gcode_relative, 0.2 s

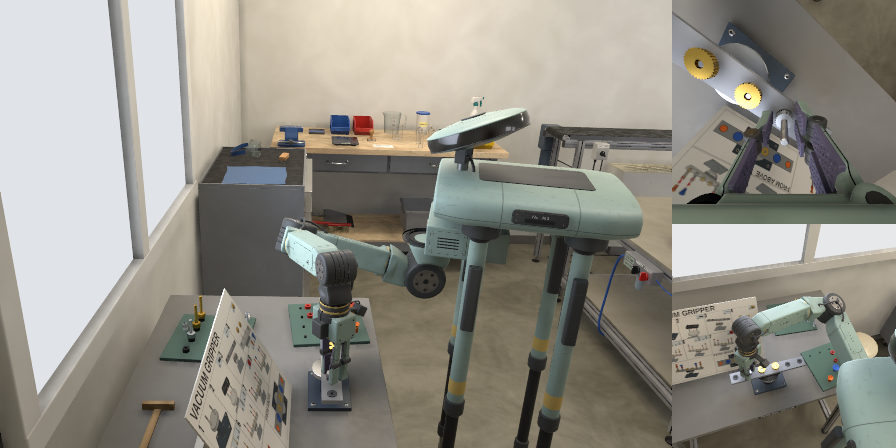R 387 409 119, 0 0 -100, -78 62 0, 28. Base. Camera 183 1428 860, 19 -91 -36, -98 -21 4

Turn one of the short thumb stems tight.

G91 G1 X-0.3 Y-0.1 Z-0.1 A0.1 B0.0 C23.8 S28.1
